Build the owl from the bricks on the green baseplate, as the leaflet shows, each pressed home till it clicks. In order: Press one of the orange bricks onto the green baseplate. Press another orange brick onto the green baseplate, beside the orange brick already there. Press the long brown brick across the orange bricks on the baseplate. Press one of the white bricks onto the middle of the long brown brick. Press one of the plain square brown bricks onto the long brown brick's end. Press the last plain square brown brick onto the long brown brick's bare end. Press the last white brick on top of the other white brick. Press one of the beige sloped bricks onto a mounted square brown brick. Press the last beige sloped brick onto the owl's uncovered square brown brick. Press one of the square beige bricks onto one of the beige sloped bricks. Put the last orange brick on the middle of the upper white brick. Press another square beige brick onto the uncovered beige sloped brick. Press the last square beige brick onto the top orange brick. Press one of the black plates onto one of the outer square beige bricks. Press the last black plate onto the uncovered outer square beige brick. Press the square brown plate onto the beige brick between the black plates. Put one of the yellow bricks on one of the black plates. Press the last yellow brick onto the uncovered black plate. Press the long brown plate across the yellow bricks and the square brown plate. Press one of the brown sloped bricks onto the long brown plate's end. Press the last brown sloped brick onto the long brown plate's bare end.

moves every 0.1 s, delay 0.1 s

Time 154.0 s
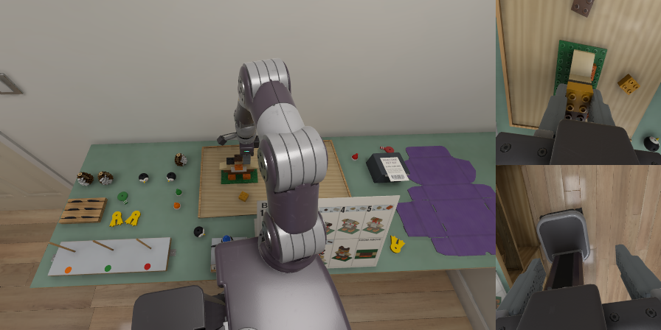C555 R603655214500600500518500402094e569538204 L503681384501600500506500400032e512565347 E581557

hold
L500497498
L500492499
L500486498500501500500
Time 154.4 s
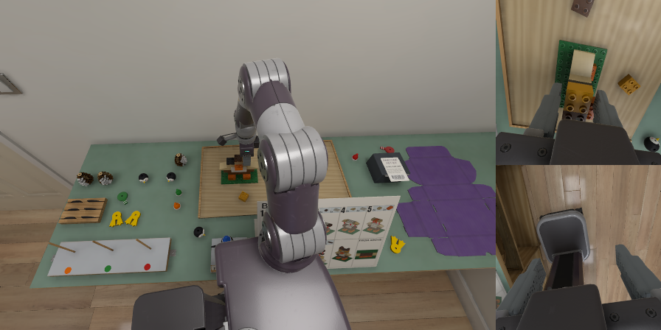C555 R603655213500600500518500402094e569538204 L503681384500600500506500400044e512565347 E581557

L499479492500504500500
L498476482500507500504
L497484469500510501500
Re501500500 L496496458500513501500e499488477
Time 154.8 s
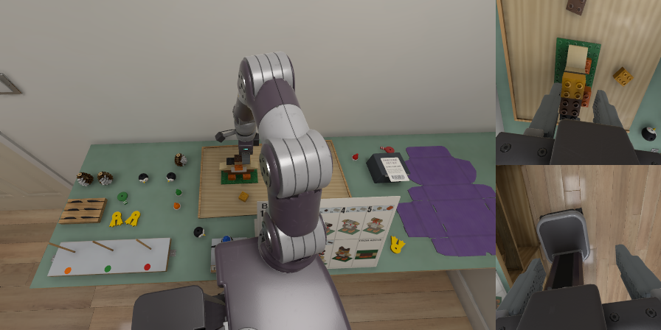C555 R603655213500600500518500402094e569538204 L502674380500600501501501400046e512558342 E581557

L495512456499516500500e495498484
Re501500500 L496527459499518500500e491510494
L496538466499519500500
L497544474500518501500
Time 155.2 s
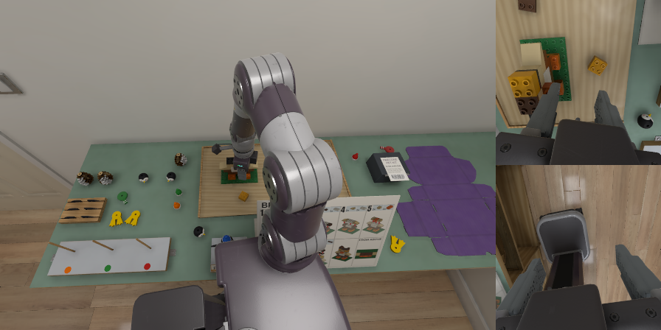C555 R603654214500600500518500402094e569538205 L501677363500600500478500402048e510557336 E581557

L499545484500515501500
L500542490500513500500
L500531495500509500500
Re501500500 L500519497500505501500e498518504
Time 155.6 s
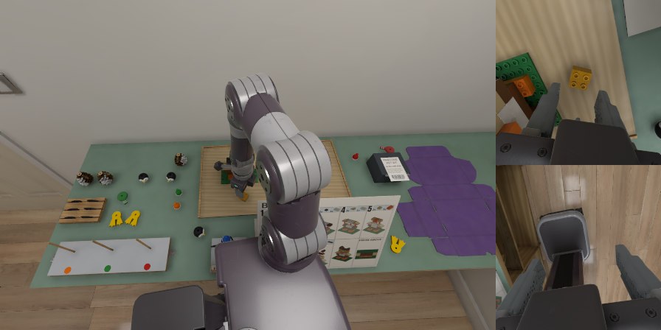C555 R603654214500600500518500402094e569537204 L500696355501600500456500410048e505571341 E581557

Re502500500 L500508499e500509499
L500501499501500500500
L500499499
hold
